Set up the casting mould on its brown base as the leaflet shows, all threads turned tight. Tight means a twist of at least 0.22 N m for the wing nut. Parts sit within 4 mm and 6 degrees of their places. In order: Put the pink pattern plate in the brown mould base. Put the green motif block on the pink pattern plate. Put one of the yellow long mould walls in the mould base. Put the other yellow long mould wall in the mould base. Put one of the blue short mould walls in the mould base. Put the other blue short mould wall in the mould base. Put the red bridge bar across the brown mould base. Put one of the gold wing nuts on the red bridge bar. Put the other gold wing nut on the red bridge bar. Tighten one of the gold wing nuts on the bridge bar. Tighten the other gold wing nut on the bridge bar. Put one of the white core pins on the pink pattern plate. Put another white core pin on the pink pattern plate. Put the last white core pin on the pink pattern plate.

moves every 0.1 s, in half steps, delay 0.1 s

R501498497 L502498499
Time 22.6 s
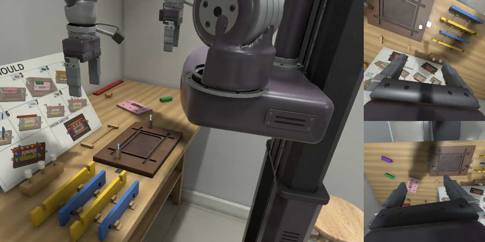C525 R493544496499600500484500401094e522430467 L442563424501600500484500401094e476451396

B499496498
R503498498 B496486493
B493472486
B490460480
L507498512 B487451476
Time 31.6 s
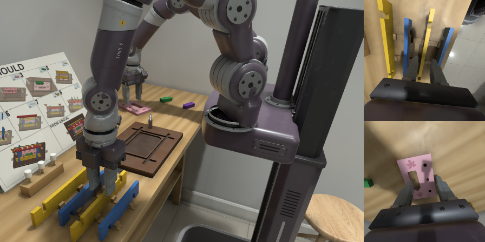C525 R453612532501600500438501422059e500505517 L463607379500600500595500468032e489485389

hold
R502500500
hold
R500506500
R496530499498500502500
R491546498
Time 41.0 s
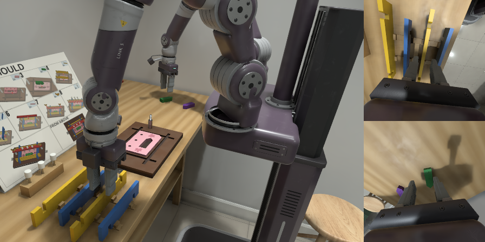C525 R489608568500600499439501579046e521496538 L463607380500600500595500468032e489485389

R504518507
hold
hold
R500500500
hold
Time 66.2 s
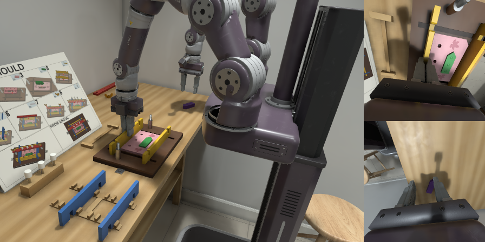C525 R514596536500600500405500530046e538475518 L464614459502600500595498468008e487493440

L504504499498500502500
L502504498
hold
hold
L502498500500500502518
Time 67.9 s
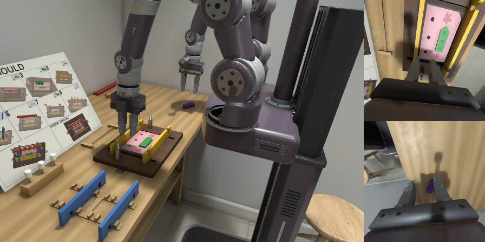C525 R514596536500600500405500530046e538475518 L466603439500600501595500469032e493482426

L517490396
L518494393
L517498394
L517500394
L517500394
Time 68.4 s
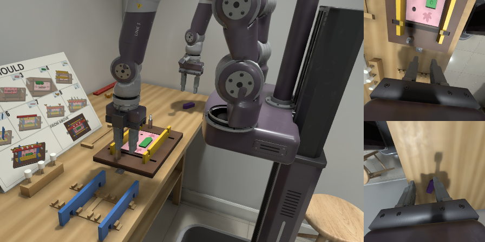C525 R514596536500600500405500530046e538475518 L470602413500600502595500469032e494479411

L517500394496498501500
L518500393
L518498393
L515500398
L512514419
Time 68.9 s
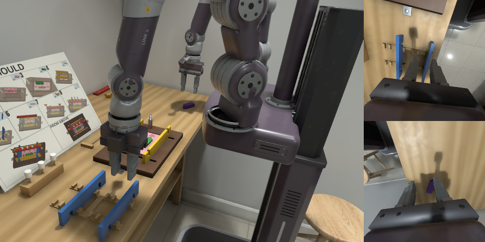C525 R514596536500600500405500530046e538475518 L474602382499600501595501470032e497479390

L510526446
L504526472
L502518489498500498500
L502508498
hold
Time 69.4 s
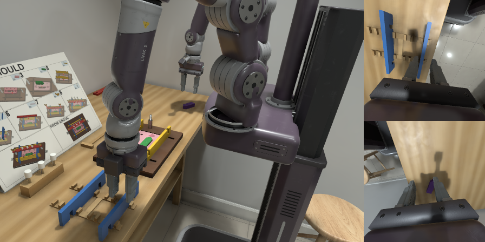C525 R514596536500600500405500530046e538475518 L475607375500600500595500470032e494483384

hold
hold
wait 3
L502498502
hold
hold
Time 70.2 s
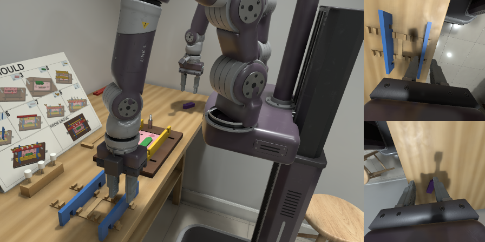C525 R514596536500600500405500530046e538475518 L475607375500600500595500470032e495483384

hold
L497508507500502500500
L494518512500504500500
L496526509
L499530504
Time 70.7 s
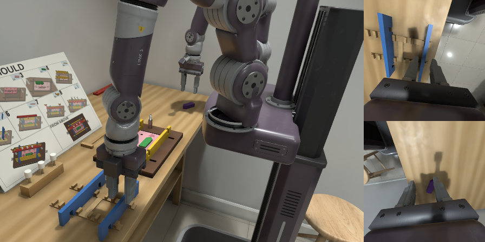C525 R514596536500600500405500530046e538475518 L474611377501600500595500468032e491486384

L500526500
L502522500
L502512500
hold
hold
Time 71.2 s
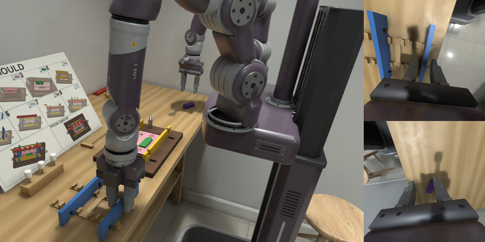C525 R514596536500600500405500530046e538475518 L474616376500600500595500468032e488490383

L502500502500500502468
hold
L502498500500500500500
hold
hold
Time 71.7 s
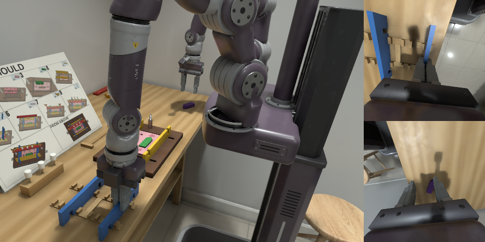C525 R514596536500600500405500530046e538475518 L474616377500600500595500468008e488490383

hold
L502484500
L501468504500502500500
L502456518500508500500
L507450539500518500500
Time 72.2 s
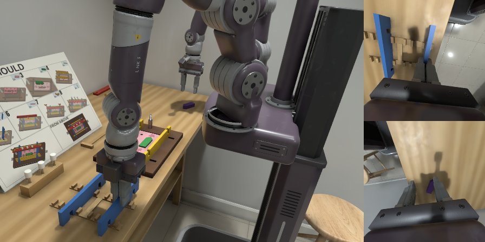C525 R514596536500600500405500530046e538475518 L474610378500600500594500466008e492485386

L509458568500530500500
L508472590500540500500
L511478600502546500500
L511480602502548500500
L511480600502546500500
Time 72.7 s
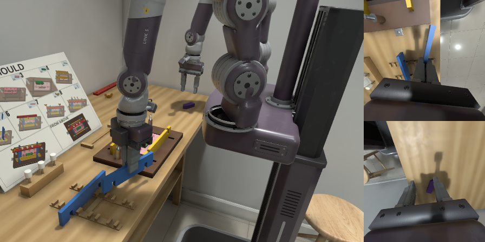C525 R514596536500600500405500530046e538475518 L476602401499600499575500434008e497477403

L511478602502546500500
L511478602502548498500
L511480602503548497500
L509484603504546499500
L509488603504546499500
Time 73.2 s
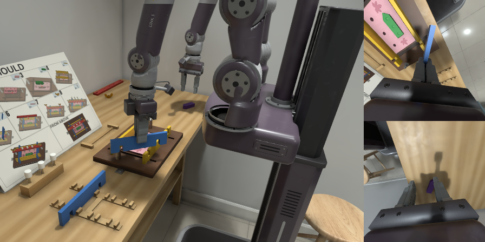C525 R514596536500600500405500530046e538475518 L479597426500600499544499410008e502474416

L512492604502548500500
L512496604502548500500
L511498602504548499500
L509498603503548497500
L510500604502548500500
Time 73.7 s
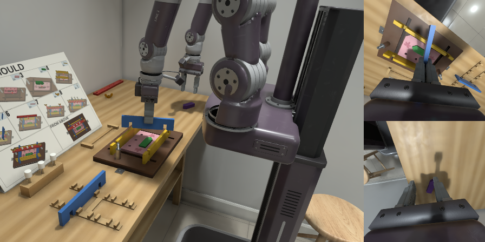C525 R514596536500600500405500530046e538475518 L482596456500600499496499400008e506476434

L511502600502546500500
L509516576502536500500
L507530548502522500500
L503528522502510500500
L501518506502504500500
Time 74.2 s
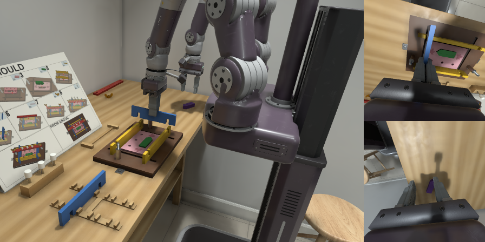C525 R514596536500600500405500530046e538475518 L484601474500600499469499405008e505483445

hold
hold
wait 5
L501500496
hold
hold
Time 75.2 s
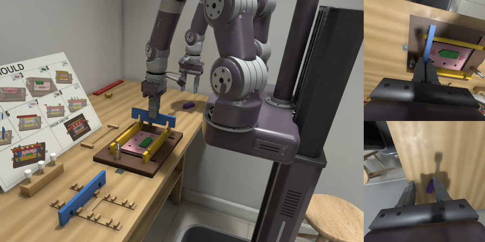C525 R514596536500600500405500530046e538475518 L484602474500600500468500405008e505483446

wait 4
L502504498
L503514497
L503522497
L502526498
L502528498500500500500
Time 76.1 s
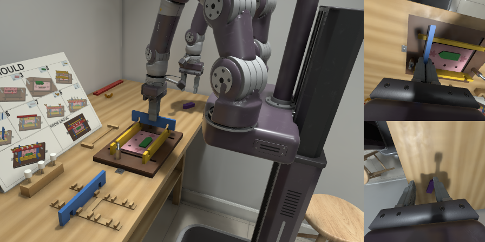C525 R514596536500600500405500530046e538475518 L484606473500600500468500405008e503487448

L502528498
L502520498498500500500
L502512498494500501500
L502508500
L502504500
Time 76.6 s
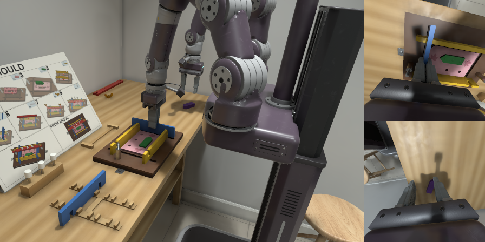C525 R514596536500600500405500530046e538475518 L484612473500600497468497405008e501491451

L502502500
hold
L502500500
L502500500502500500500
L502500498504500499500
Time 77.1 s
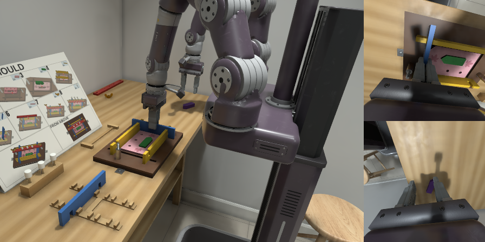C525 R514596536500600500405500530046e538475518 L484613474500600497468497405008e501491452

hold
L502502498502500500500
L502506498502500500500
hold
hold
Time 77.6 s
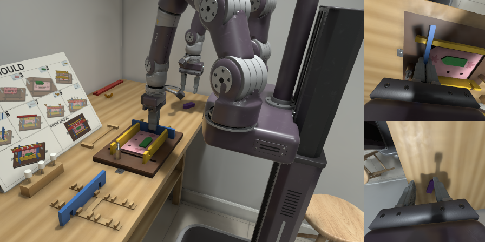C525 R514596536500600500405500530046e538475518 L484614473501600499468499405008e500492451

hold
L502500498500500500518
hold
hold
hold
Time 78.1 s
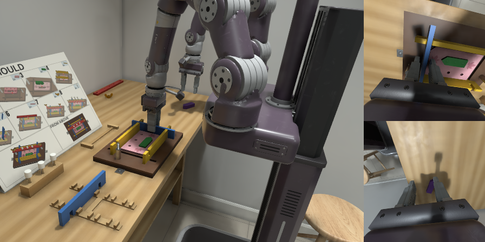C525 R514596536500600500405500530046e538475518 L484614473501600499468499405026e500492452

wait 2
L501476496502500502500
L498456490502504502500
L489454461502518502500
L476464432500532500500
L469476411498542500500
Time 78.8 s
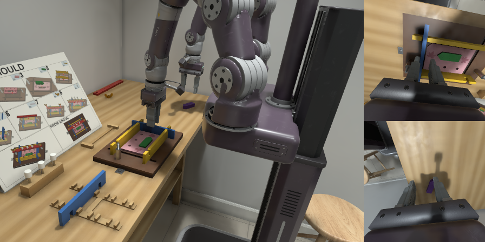C525 R515596536500600500405500530046e538475518 L482606468500600501460501408026e501484443

L465486401498548500506
L465490399498550500500
L466490399498550500500
L466492397498550500500
L466494395497550503500
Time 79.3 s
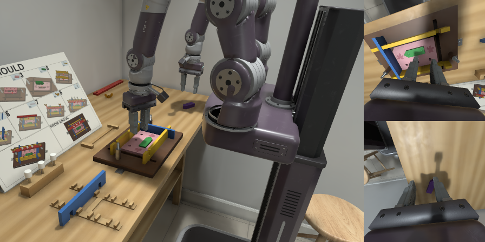C525 R514596536500600500405500530046e538475518 L472603442501600501424501435032e496480426

L466496395497550503500
L464496397496550501500
L464498397496550501500
L464498397498550500500
L464500397498550500500
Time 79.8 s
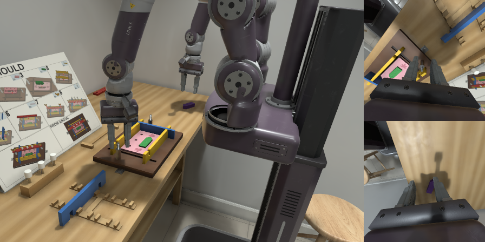C525 R514596536500600500405500530046e538475518 L462602415501600501403501477032e491481409

L464500395496552501500
L464498395496552501500
L467500401496548501500
L474514422496536501500
L484526448498524500500
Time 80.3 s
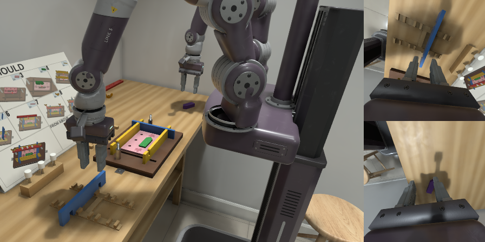C525 R514596536500600500405500530046e538475518 L452602388501600501402501522032e486485394

L492524473498514502500
L498516490
L500508498
hold
hold
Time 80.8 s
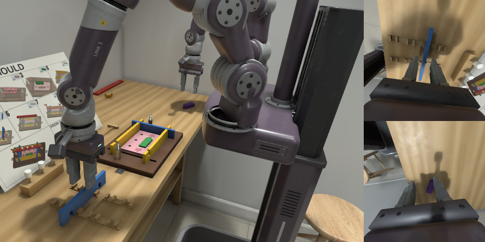C525 R514596536500600500405500530046e538475518 L450607383500600500405500531032e483488391

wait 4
L502498502
hold
L502498502
hold
hold
L503522505500502500500
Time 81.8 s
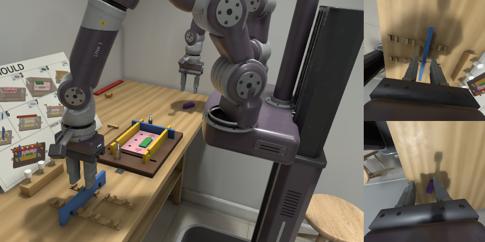C525 R514596536500600500405500530046e538475518 L450607383500600500405500530032e483488392

L502544510500504500500
L500542508
L501528504
L502512500
hold
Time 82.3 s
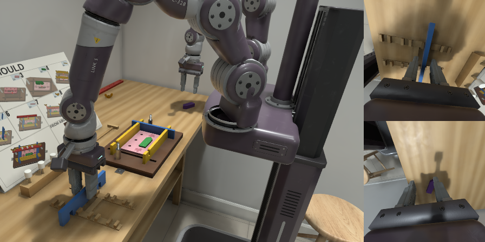C525 R514596536500600500405500530046e538475518 L450616385500600500405500532032e478495391

L502498500
L502498502500500500468
hold
hold
L502498500
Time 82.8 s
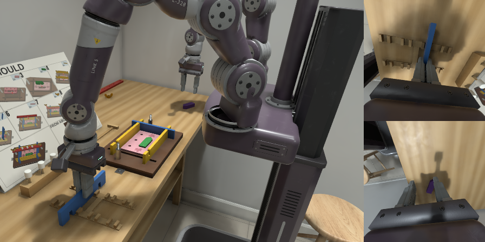C525 R514596536500600500405500530046e538475518 L450616385500600500405500532008e478495391

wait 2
L502484500
L502468502500498500500
L507452513500490500500
L513444528500478500500
L522452550500456500500
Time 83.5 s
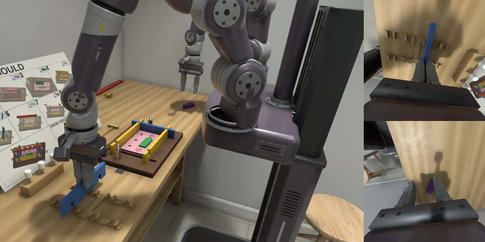C525 R514596536500600500405500530046e538475518 L451607388500600500403500524008e484487394

L531464571502436500500
L533472581502430500500
L533474583502428500500
L535474580504428499500
L535476580504428499500
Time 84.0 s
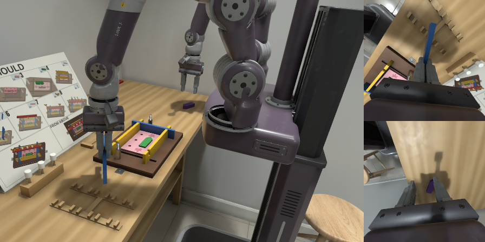C525 R514596536500600500405500530046e538475518 L460599408499600499408499461008e492479407

L535480580502426500500
L535484582502426500500
L535490582504428499500
L532498577504432499500
L526516560504446499500
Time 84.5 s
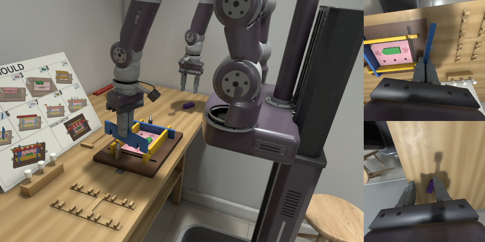C525 R514596536500600500405500530046e538475518 L468596430499600499453499412008e499476419

L517530539504464499500
L509528521502482500500
L503518505
L502508500502498500500
hold
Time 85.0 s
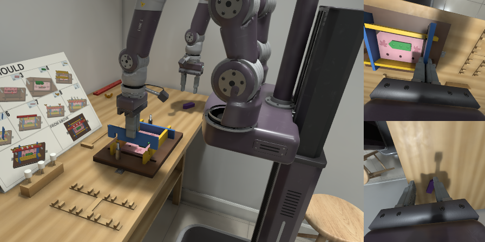C525 R514596536500600500405500530046e538475518 L471602435500600500468500405008e496480424

L502498500500500500500
hold
hold
L498506500
L496514501498502498500
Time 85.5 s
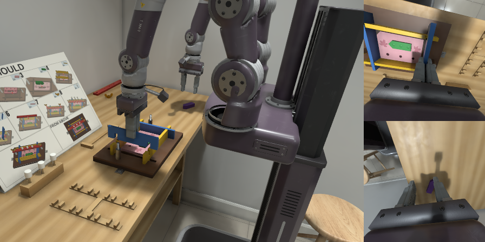C525 R514596536500600500405500530046e538475518 L470602436500600500468500405008e496480424

L498522500
L500528500
L502528500
L502526500
L502520500504500499500
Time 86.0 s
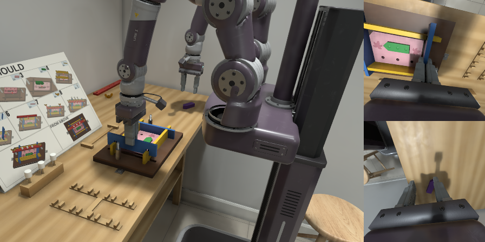C525 R514596536500600500405500530046e538475518 L470610436501600499468499405008e490486427

L502514498506500499500
L502508498504500499500
L502504498
hold
L502500498
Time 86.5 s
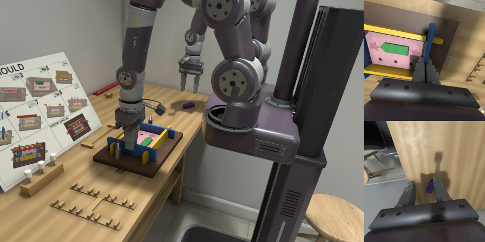C525 R514596536500600500405500530046e538475518 L470612436502600502468502405008e488488426

hold
L500500498
L502500500498500502500
L502500500497500503500
L502504502496500501500
L502506502
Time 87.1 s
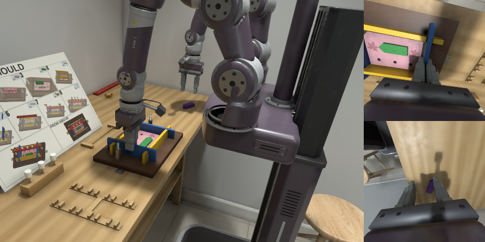C525 R514596536500600500405500530046e538475518 L470613436501600500468500405008e488488427

hold
L502500500
hold
hold
L502498500500500500518
hold
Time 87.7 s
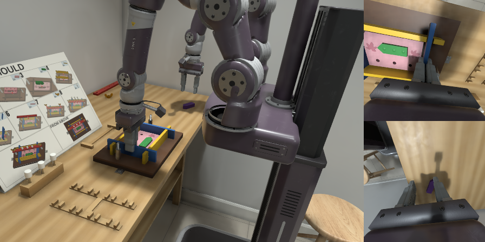C525 R514596536500600500405500530046e538475518 L470614436501600499468500405008e488489428

hold
hold
hold
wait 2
L502486500
L502472500
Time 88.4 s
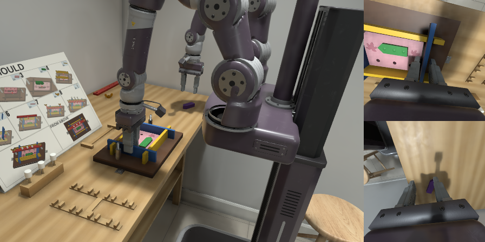C525 R514596536500600500405500530046e538475518 L470614436501600499468500405026e488488427

L502454498
L502442498
L504452499
L502468500
L502484498
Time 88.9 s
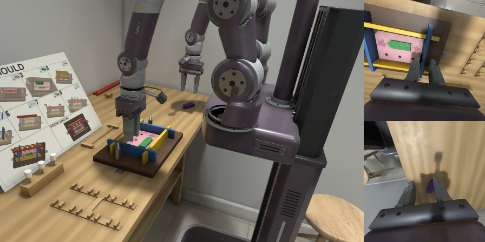C525 R514596536500600500405500530046e538475518 L470602436501600500468500405026e496480424

hold
hold
hold
B502497500
B507489500
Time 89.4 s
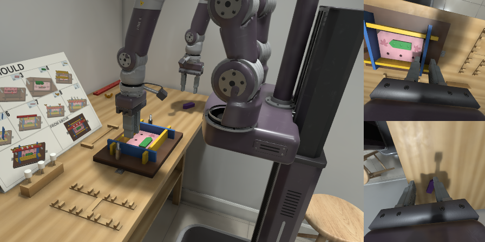C525 R514596536500600500405500530046e538475518 L470601436501600500468500405026e496479424

B513477500
B520465500
L500498510 B526456500
B529450500
B530448500
